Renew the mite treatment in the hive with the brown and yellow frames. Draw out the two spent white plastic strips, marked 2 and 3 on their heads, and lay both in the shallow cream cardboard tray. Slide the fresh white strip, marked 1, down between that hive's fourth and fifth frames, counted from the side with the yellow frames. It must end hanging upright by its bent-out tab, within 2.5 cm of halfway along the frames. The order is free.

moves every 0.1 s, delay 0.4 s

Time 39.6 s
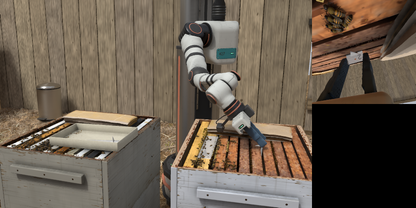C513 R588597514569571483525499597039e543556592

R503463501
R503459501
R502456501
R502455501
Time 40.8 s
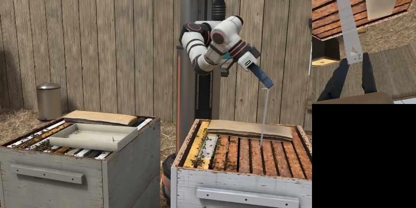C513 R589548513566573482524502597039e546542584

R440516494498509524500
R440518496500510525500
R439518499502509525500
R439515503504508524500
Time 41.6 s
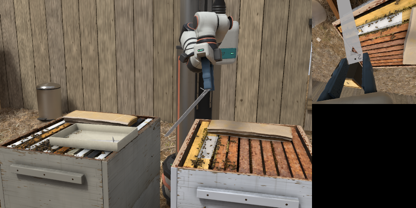C513 R538554507503595468534529590039e539539582

R445517519511504513500
R448522521510503513500
R450525521510503513500
R453528521510502512500
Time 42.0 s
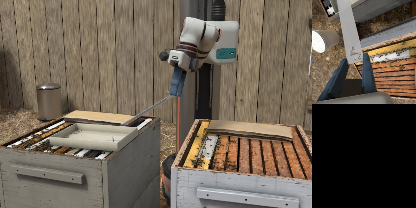C513 R512559512475595481533526591039e534538582

R456530521509501512500
R461528519507500512500
R468523517506500510500
R477517514504500508500
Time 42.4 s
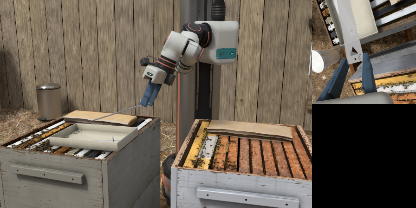C513 R489569521457590498534518592039e526540584

R486512509503499505500
R493505505502499503500
hold
hold
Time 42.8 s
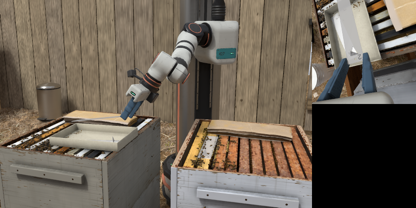C513 R473581528444583508533513594039e520545588

R500508502
R500517503499501500500
R501521502
R501521501
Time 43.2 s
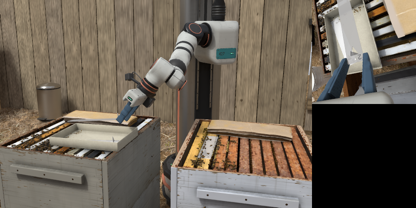C513 R470583529441580509531512594039e519547589

R501517501
R501512501
R501506501
R500501501500500500510
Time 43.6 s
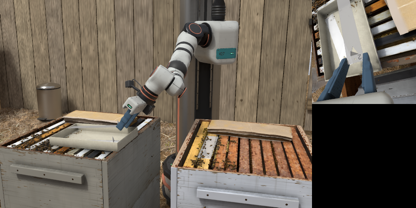C513 R470591530441580510532513594039e519549590

R500500501500500499509
hold
hold
hold
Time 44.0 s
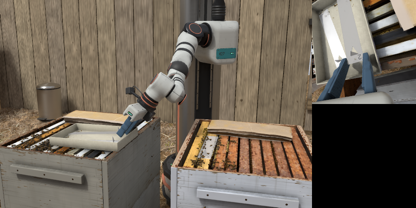C513 R470595530441580509532513594039e521549590

hold
R501488502
R503477503500499500500
R513473500501493499500
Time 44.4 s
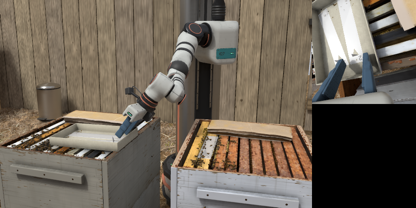C513 R470596530441581509532512594048e521549590

R523476495504486498497
R534485493506480496500
R542495492507476495500
R543502494507473495500
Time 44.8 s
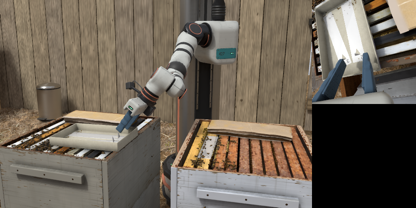C513 R472589530441581508530512595048e519550591

R542506496507472494500
R542509497506472494500
R541510498506473494500
R541509499506473494500
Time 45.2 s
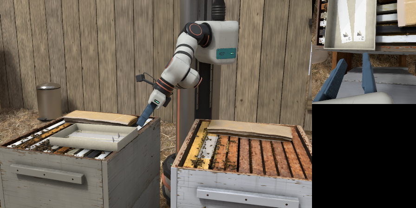C513 R485584527444583498503505600045e520554594

R542509500505472494500
R542508502505472494500
R542506503505472494500
R541507504505473494500
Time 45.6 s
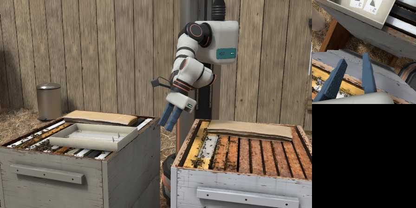C513 R505588525457589483457496590045e523560598

R540508504504473494500
R536507504504475495500
R531506505503479496500
R523505504502485496500
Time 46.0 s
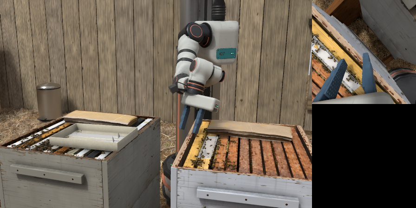C513 R521591526471592475426495567045e527565601

R515504503501490497500
R508502502501495498500
hold
hold
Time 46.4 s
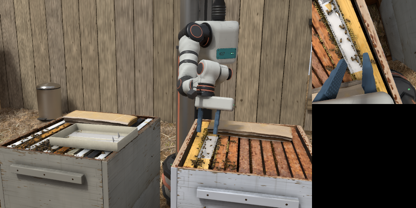C513 R538595528489595472406498533045e532567604

hold
R500500502
R501502503500501500500
R501504504
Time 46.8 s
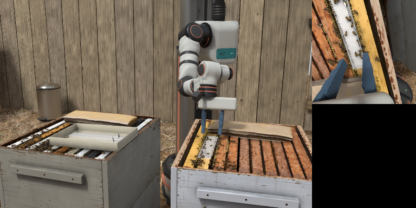C513 R541595528493596473404500526045e532568604

R501504504501501500500
R501503504
R501503504
R501504503
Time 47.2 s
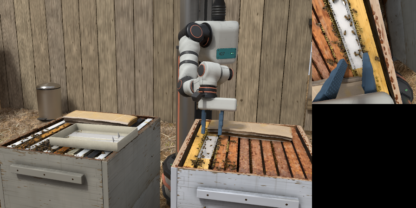C513 R541596529493596473404500527045e532568605

R501503501
R501502500
R501502501
R500502501
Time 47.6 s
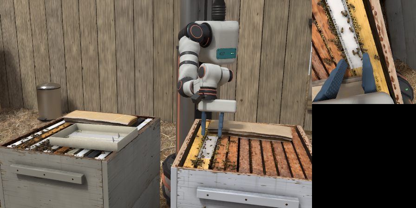C513 R541598530492596474404500528045e532569606

R500502501
R500502501
R500503501
R500500500
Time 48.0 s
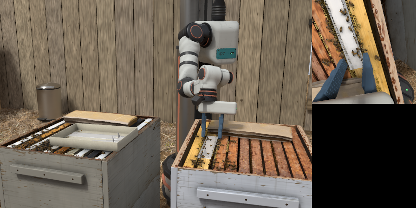C513 R541599530492596474404500528045e532569607

hold
hold
hold
hold
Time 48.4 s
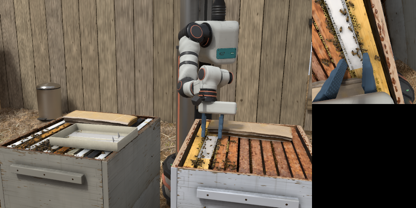C513 R541600530493596474404500528045e532570607

hold
hold
hold
R500499501499500501486
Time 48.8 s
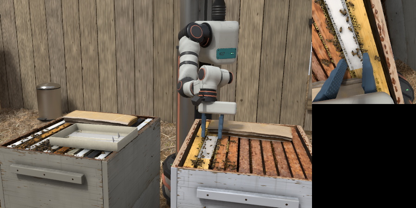C513 R541600530493596474404500528045e532569607

hold
R501499501500500500500
hold
hold
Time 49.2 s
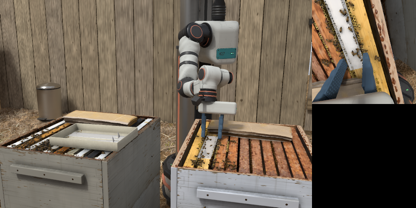C513 R541600530492596474404500528045e532569607

R499500501500500500497
R499500501500500500500
hold
hold
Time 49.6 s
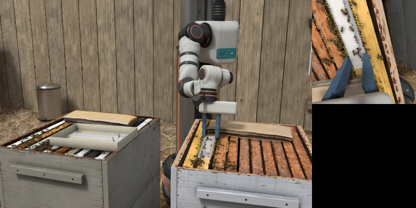C513 R542599530492596474404500528031e533570607

hold
R500499501500500500500
hold
hold
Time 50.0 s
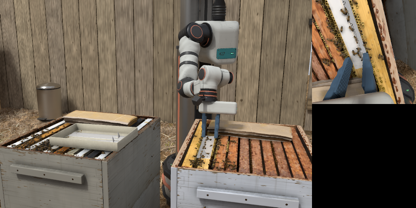C513 R542600530493596474404500528031e532570607

hold
hold
R499499501500500501516
R499498501
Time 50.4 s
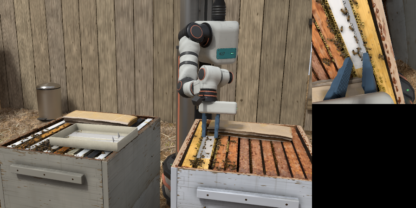C513 R542600530493596474404501528030e532570607

R498496502
R498496503
R497498504
R496499505
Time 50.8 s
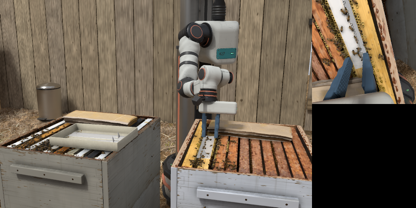C513 R542599530493596474404500528035e532570607

R497499505
R497499505
R498500504
R499501502
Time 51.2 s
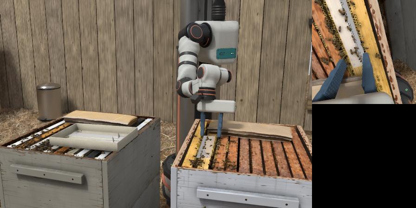C513 R540598531493596474404500528046e531570607

R499501501
hold
R500501501
hold
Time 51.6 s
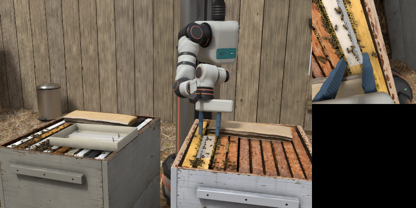C513 R539598533493596474404500528046e528570609

R501501501
R501501500
R500501500
R500502500
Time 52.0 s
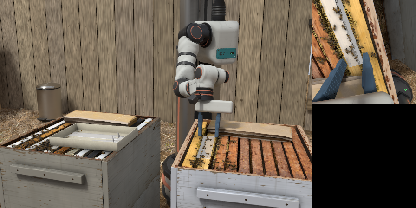C513 R539599533492596474404500528046e528570609

R500503500
R500500500
hold
hold
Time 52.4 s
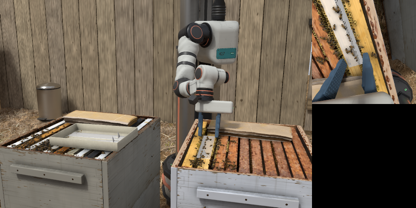C513 R539600533493596474404500528046e528570609

hold
hold
hold
hold
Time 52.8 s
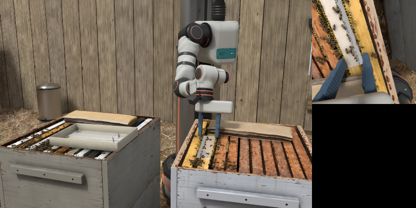C513 R539600533493596474404500528046e528570609

hold
hold
R502500500500500499500
R503499500
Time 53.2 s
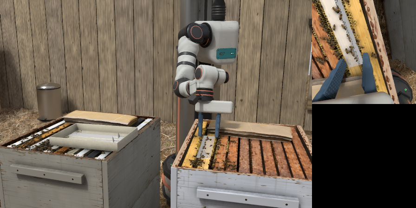C513 R539600533493596474404500528046e528570609

R505499499499500499500
R506500499
R506500499
R506499498
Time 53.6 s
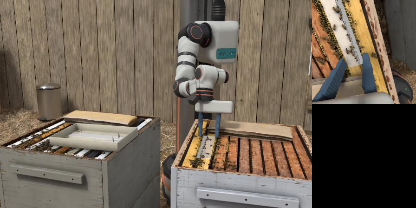C513 R539600533493596474404501528046e528570609

R500499501
hold
hold
hold
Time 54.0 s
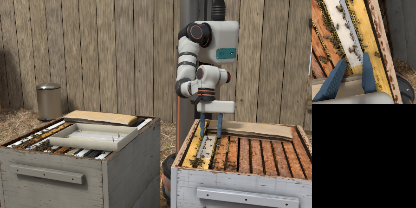C513 R541600532493596473404501528046e530571609

hold
hold
hold
hold
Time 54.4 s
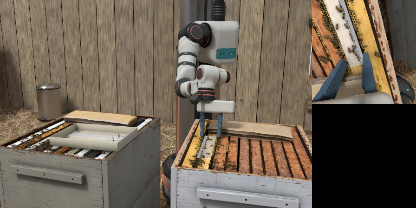C513 R541599533494596473404502528046e529571609

hold
R500500500502499500500
R500499500505498499500
R500499500506497498500
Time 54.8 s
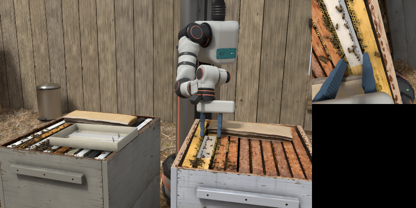C513 R541599532494596473404502528046e529571609

R500499500506497498500
R500500501504498499500
R501500501
R501501501
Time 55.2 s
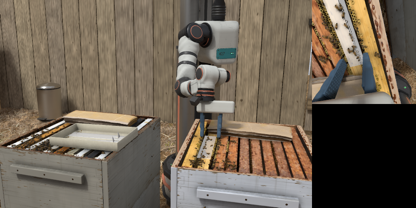C513 R541599532496597478403501526046e529569607

hold
R500502501
hold
R500500500
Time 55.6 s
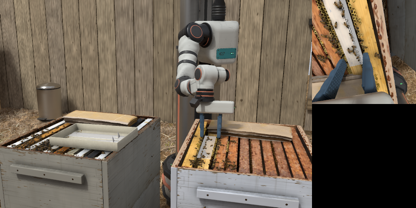C513 R541600532497598482403502523046e529568605

hold
hold
hold
hold
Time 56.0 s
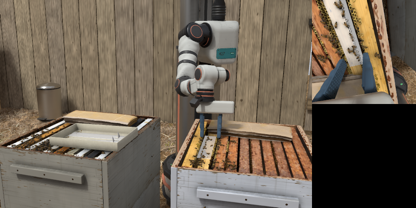C513 R541600532497598482403502523046e529568605

hold
hold
hold
R500500501
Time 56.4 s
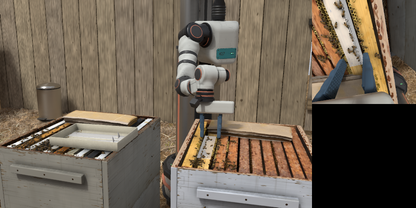C513 R541600532497598482403502523046e530568605

hold
hold
R500500501501500501500
R501500501501500501490
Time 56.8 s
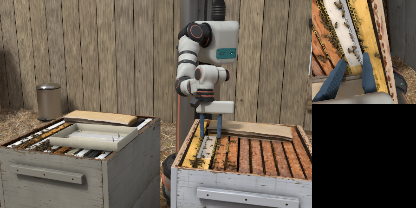C513 R541600532497598482403502523046e530568605

hold
hold
hold
R500500500
